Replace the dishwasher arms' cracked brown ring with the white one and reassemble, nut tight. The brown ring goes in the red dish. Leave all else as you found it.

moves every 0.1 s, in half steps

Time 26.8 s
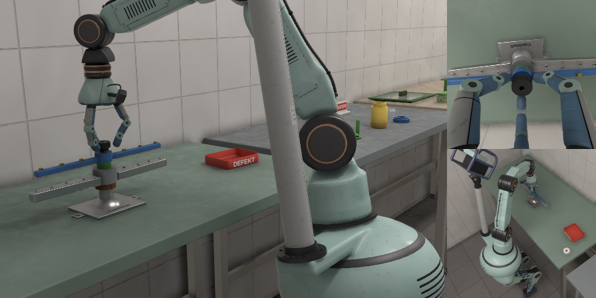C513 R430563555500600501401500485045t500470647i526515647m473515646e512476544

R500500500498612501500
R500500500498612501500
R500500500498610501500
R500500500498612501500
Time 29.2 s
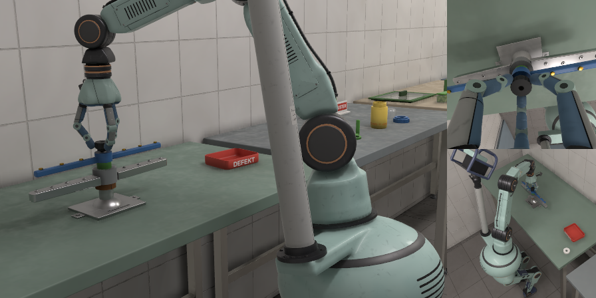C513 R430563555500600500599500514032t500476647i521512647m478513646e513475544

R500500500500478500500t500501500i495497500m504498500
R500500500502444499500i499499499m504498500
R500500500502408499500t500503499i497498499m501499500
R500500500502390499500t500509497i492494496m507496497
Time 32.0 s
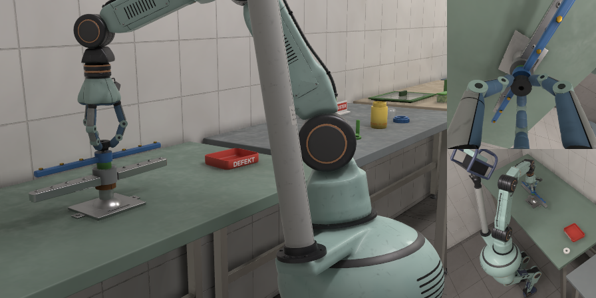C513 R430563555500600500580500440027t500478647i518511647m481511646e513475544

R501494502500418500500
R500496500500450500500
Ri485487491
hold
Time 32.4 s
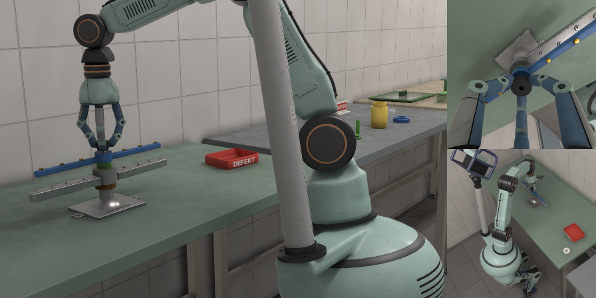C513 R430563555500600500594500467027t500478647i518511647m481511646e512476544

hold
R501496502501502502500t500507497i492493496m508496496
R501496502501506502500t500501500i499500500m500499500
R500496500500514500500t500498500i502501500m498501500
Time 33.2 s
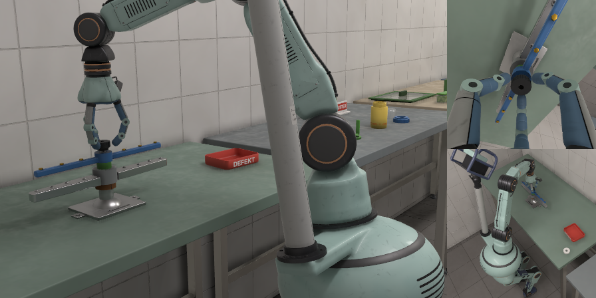C513 R430562555500600500562500422043t500470646i525515646m475515646e513475544

R500502500498612501500
R500500500498614501500
R500500500498612501500
R500500500498610501500
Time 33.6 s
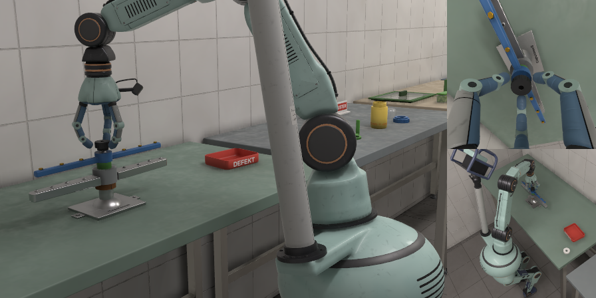C513 R430563555499600500483500401044t500470647i526515647m474515646e513475544

R500502500499612498500
R500502500499612498500
R500500500498610501500
R500500500498612501500
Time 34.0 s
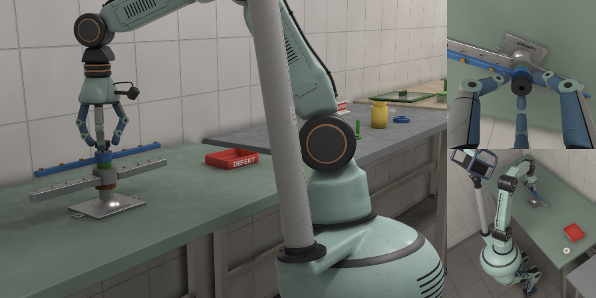C513 R430563555500600500416500446044t500470647i526515647m474515646e513475544

R500500500498612501500
R498502501498610501500
R500500500498612501500
R500500500500612500500
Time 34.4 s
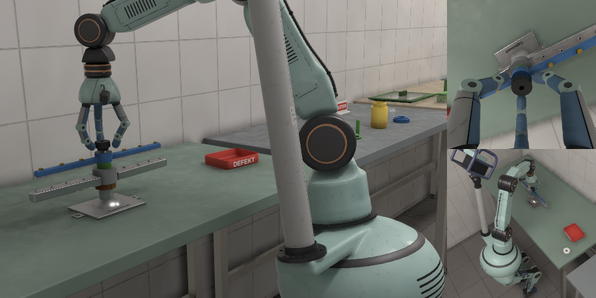C513 R430563555500600500404500527044t500470647i526515647m474515646e513475544

R500500500500612500500
R500500500498612501500
R500500500498612501500
R500500500498612501500
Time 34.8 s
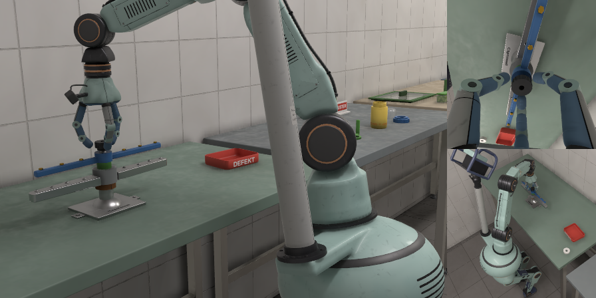C513 R430563555500600500455500589044t500470647i526515647m474515646e512475544

R500502500498612501500
R500500500498612501500
R500500500500612500500
R500500500500612500500
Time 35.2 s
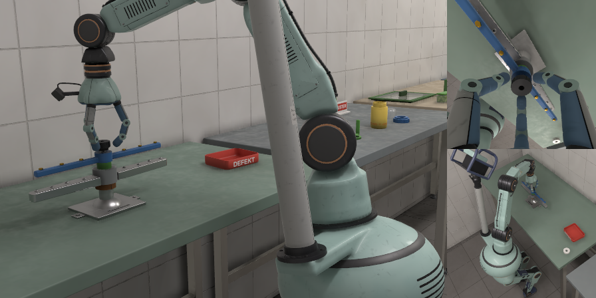C513 R430563555500600500536500593044t500470647i526515647m474515646e512476544

R500502500498612501500
R500500500498612501500
R500500500498608501500
R500500500500598500500
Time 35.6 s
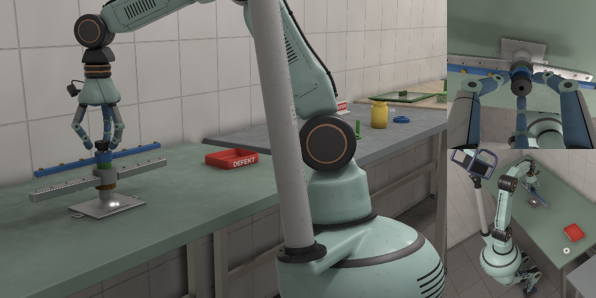C513 R430563555500600500593500537044t500470647i526515647m474515646e512476544

R500500500500580500500
R500500500500546500500
R500500500500516500500
hold
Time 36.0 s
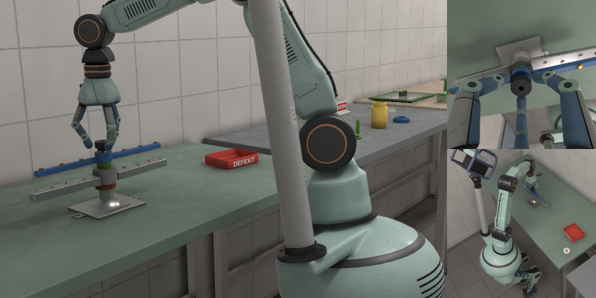C513 R430563555500600500600500509044t500470647i526515647m474515646e512476544

R500500500500500500500
hold
Rt500505500i495497500m503498501
R500500500500498500500
R500500500500496500500t500505500i495497500m504498500
R500500500500494500500t500505500i495497500m505497500
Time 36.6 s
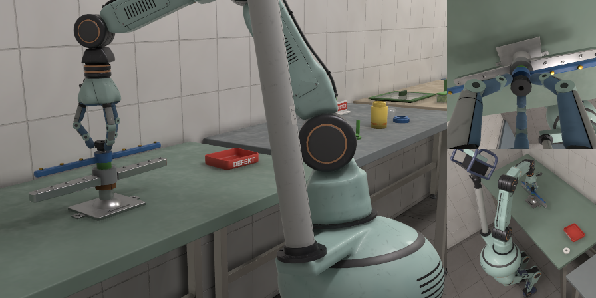C513 R430563555500600500599500511035t500475647i521512647m477513647e512476544

R500500500500494500500t500505500i495497500m505497500
R500500500500490500500t500505500i495497500m505497500
R500500500500478500500t500500499i499499500m505497500
R502500499500444500500t500504498i494496497m505497497
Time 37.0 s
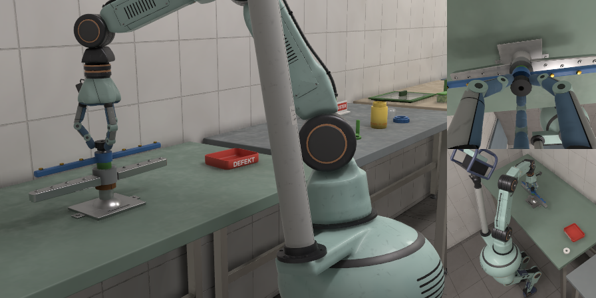C513 R430563556500600500597500525030t500476647i519512648m480511648e512476544

R502500499500408500500t500510496i488492494m511494494
R500500500502392499500t500512496i487491493m512494494
R500500500502388499500t500512495i486491492m513494494
R500498500502388499500t500513495i484490492m515493493
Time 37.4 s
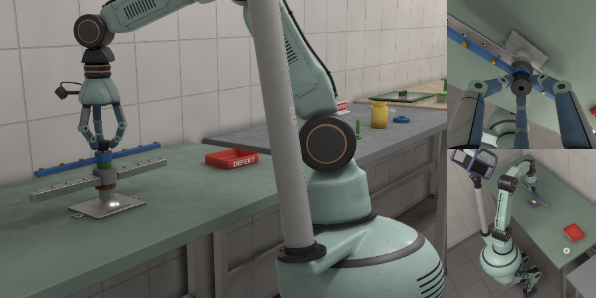C513 R430563556500600500549500587028t500478647i518511647m481510646e512476544

R500498500500388500500t500514494i483488490m516492492
R502498499500388500500
R502498499502388499500
R502498499502388499500
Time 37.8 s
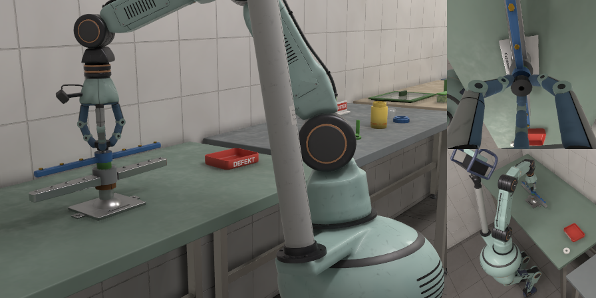C513 R430563555500600500469500595027t500478646i518511647m481511646e512475544

R502498499502388499500
R500498500500388500500
R500498500500386500500
R502498499502388499500
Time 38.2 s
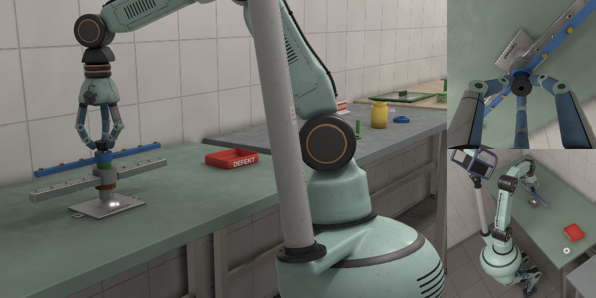C513 R430563555500600500409500541027t500478646i518511647m481511646e512476544

R502496499502388499500
R500496500502388499500
R501498502502388499500
R502496499502388499500
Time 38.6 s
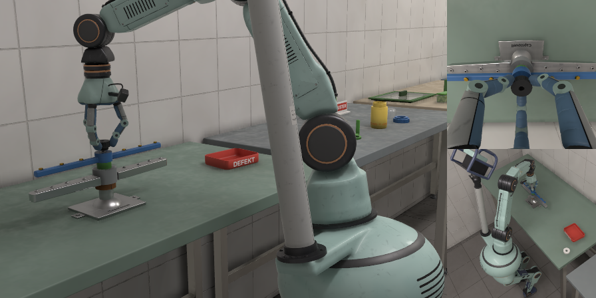C513 R430563555500600500409500459027t500479646i518512647m481511647e512476544

R500496500500388500500
R501496502500388500500
R503496501501388502500
R502496499503388501500i484486490m517492491
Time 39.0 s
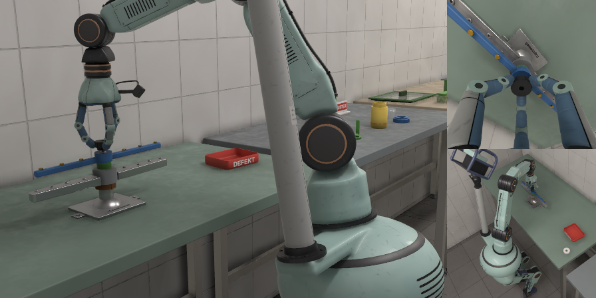C513 R430563555500600500469500405027t500478646i518511647m481511647e513475544

R500496500502386499500
R500496500502388499500
R501496502500390500500
R503496501500388500500
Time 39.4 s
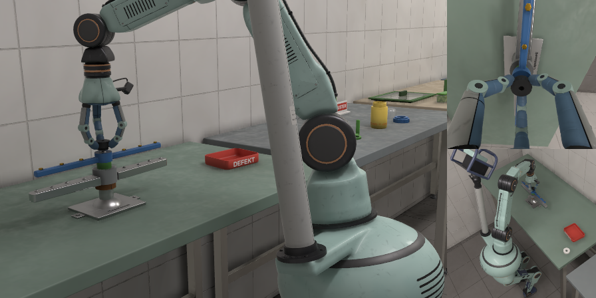C513 R430563555500600500550500413027t500478646i519511647m481511646e512476544

R502496499503390501500
R500496500503400501500
R501494502500416500500
R501496502500450500500
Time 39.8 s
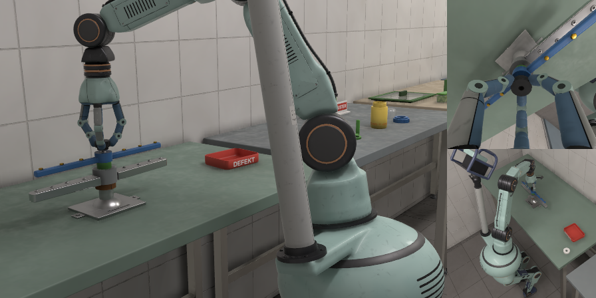C513 R430563555500600500593500463027t500478646i519510647m482511646e512476544

hold
R502498499500498500500i483488490m515491492
R500500500
R500498500
R501484502
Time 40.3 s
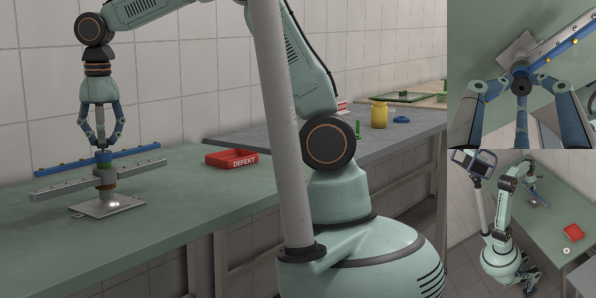C513 R430562555500600500594500466027t500478646i519510647m482511646e513475544

R500468507500506500500
R497468525500522500500i482490490m514491493
R491474547500538500500t500511495i483494492m512491494
R486486569499556498500t500509496i485496494m509492495
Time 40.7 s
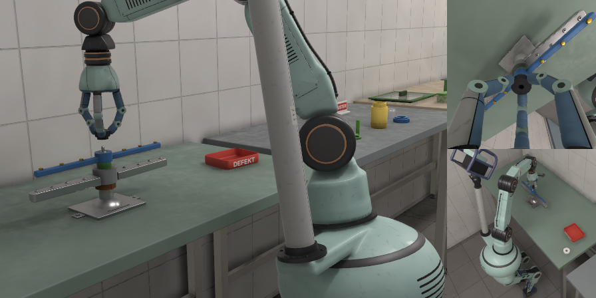C513 R429556561500600500588500452027t500478646i519508646m482512646e513476545

R483496585500568500500
R482502590500572500500t500510496m512492495
R484504589500572500500t500511495i485492493m515491493
R485514584500572500500t500513495i484491492m516490492
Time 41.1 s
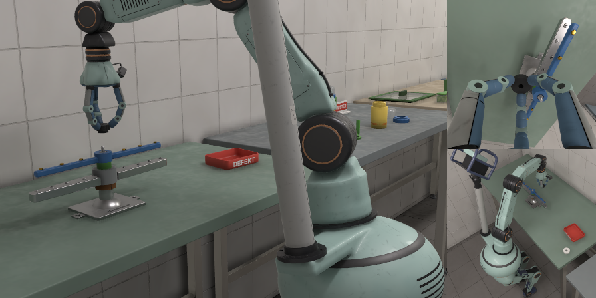C513 R425556579500600500552500415028t500478646i518510646m480511647e506481552

R485526577501574502500m517490491
R487546564501574502500
R490568550500572500500i484491491
R494590532500564500500
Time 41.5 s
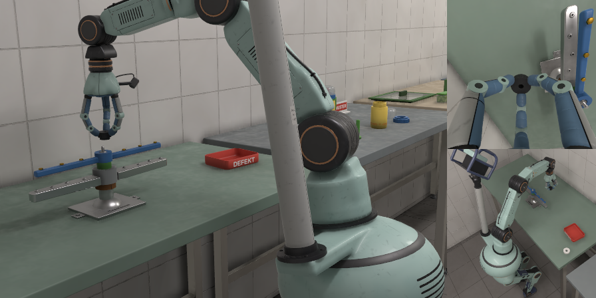C513 R422565594500600499500499400027t500478646i518510646m480511646e500487558

R496604516501558502500
R499606505501552502500
R500602500500546500500
R500584500500536500500
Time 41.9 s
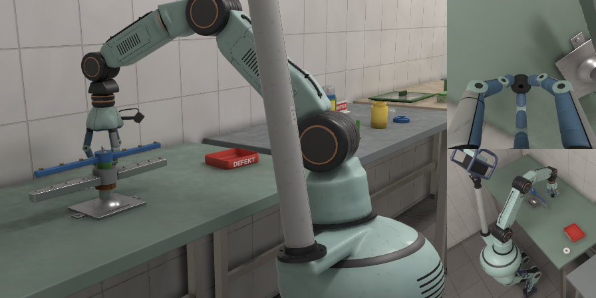C513 R422588596500600500461500408027t500478647i518510646m480511646e495493562

R500562500500524500500
R500542500500512500500
R500528500t500510496i488495495m512493495
R500514500
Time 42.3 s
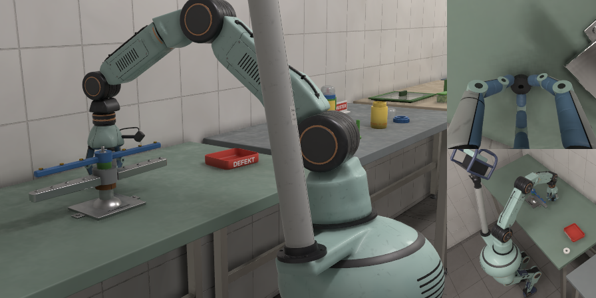C513 R422597596500600500451500413027t500478646i518510646m480511646e492496563

R502512499500500500500t500511495i487494494m513492494
Rt500512495i485492493m516491493
R500512500t500513495i484491493m517489492
Rt500510496i488493495m513492494
Rt500503499i496498499m505497499
R500510500t500499500i501501500m499500500
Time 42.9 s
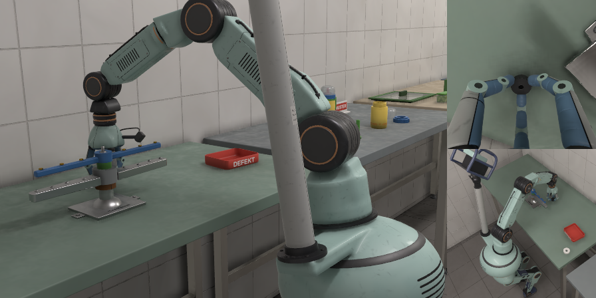C513 R422597596499600500450500413027t500478646i518510646m480512646e492496563

Rt500497500i503502500m497502500
R500504500t500495500i504502500m496502500
R500484500500506500500t500483500i515509500m486508500
R500462500500516500500t500485500i514508500m488507500
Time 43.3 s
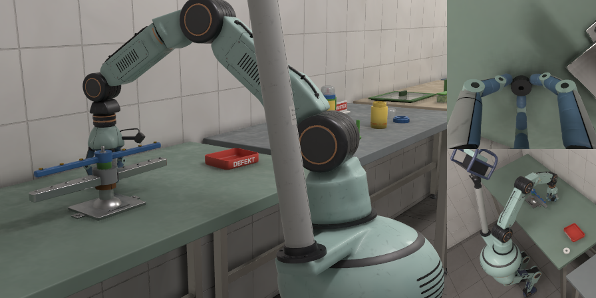C513 R422597596500600500449500414040t500472646i523513646m475514647e493496563

R502438499500526500500i511506500m491505500
R499418498500536500500t500497500
R501402497500544500500
R501396495500550500500
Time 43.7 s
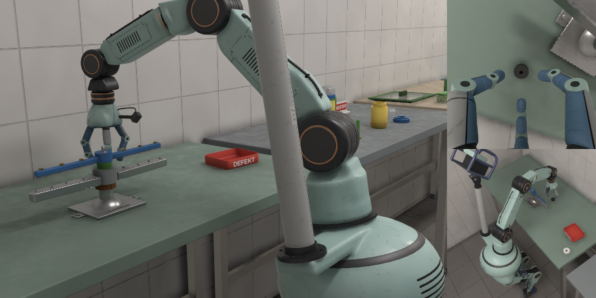C513 R422580596500600500429500430062t500461646i534519646m466519647e497490560

R505402481500558500500
R507416465498564501500
R509436448498570501500
R511458437497572499500
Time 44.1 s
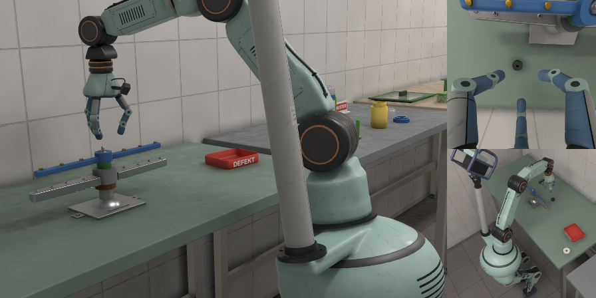C513 R423562589499600501405500470062t500461646i534519646m466519647e503484555

R513476425497572499500
R516488418499570498500
R517496413500572500500
R516500414498572501500
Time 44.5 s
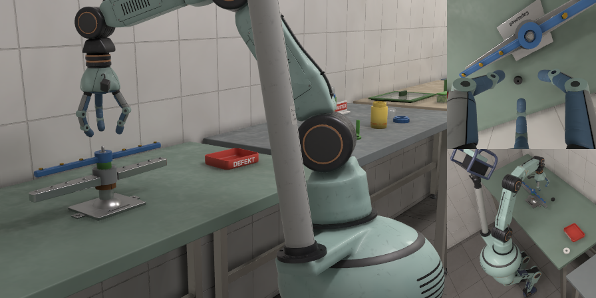C513 R427559572500600501403500523062t500461646i534519646m466519647e509478549

R514506419498566501500
R513514429498558501500
R510532450497542499500
R505548474497522499500
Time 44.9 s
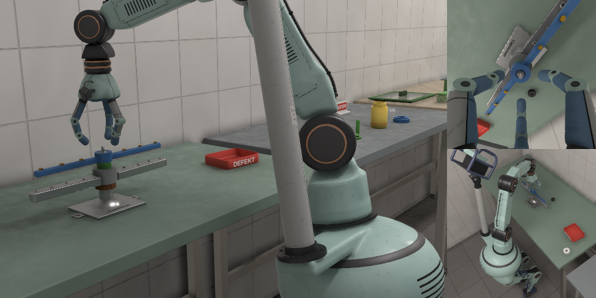C513 R430562557500600501420499561062t500461646i534519646m466519647e512476544

R501548490
R499536498500502500500
R500518500
R500506500
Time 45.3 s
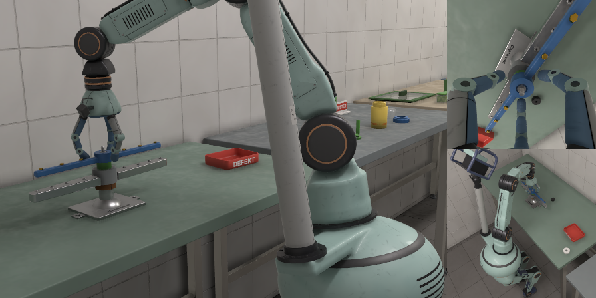C513 R430570555500600501423500564062t500461646i534519646m466519647e510477544

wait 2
Rt500504500i496498500m504498500
hold
Rt500504500m504498500
Rt500504500i496498500m504498500
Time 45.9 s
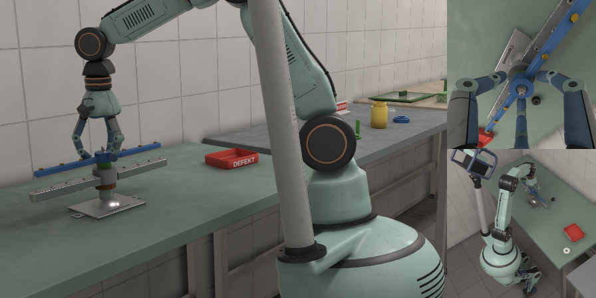C513 R430570555500600500423500564054t500465646i531518646m470517647e510477544

Rt500504500i496498500m504498500
Rt500504500m504498500
Rt500504500i496498500m504498500
Rt500504500i497498500m504498500
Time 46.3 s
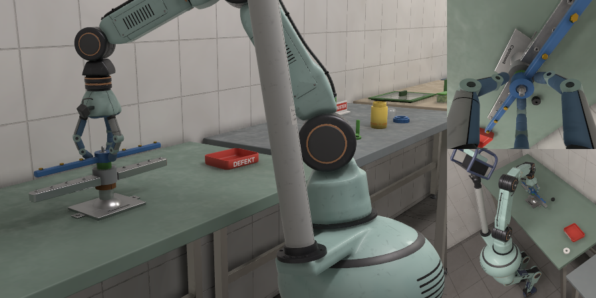C513 R430570555500600500423500564045t500469646i527516646m474515647e510477544

Rt500504500i497498500m504498500
Rt500504500i497498500m504497500
Rt500504500i497498500m504497500
Rt500499500i496498500m500499500
Ri496497500m499500500
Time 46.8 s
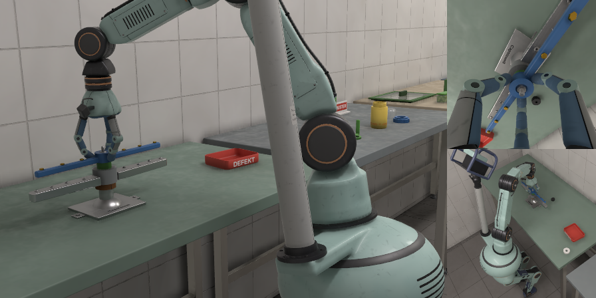C513 R430570555500600500423500564038t500473647i524514647m477514647e510477544

Ri499499500
Rt500507498i494496497m508495497
Rt500512497i489493495m514492495
R503492501t500508498i492495497m510494496
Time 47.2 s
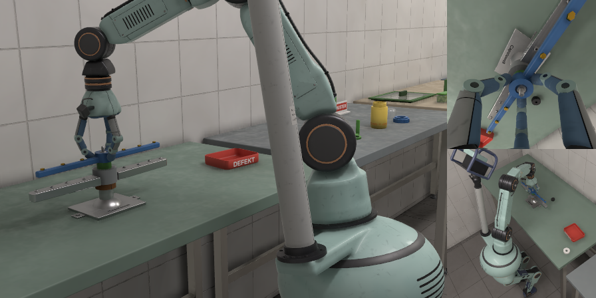C513 R430570555500600500423500564036t500474646i522513646m478513647e510477544

R501474502t500508497i491494496m511493495
R501456502t500509497i489493495m512491495
R502442503t500510496i487493494m512491494
R507446519
